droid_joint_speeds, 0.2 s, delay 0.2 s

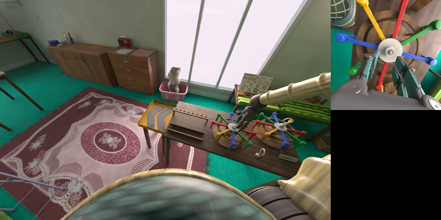R joints 150 53 -18 109 -63 -33 -50, 546 -631 199, 2 -1 -100, 87 -50 2, 44. Torso joints 776. Base. Head -8 46. Camera 130 -11 871, 69 -10 -72, -14 -99 0

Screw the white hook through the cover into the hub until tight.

[0.74, 0.24, -0.69, 0.04, -0.21, -0.15, -1.65, 0.55, -0.003, 0.001, 0.000, 0.00, 0.00, 0.00]
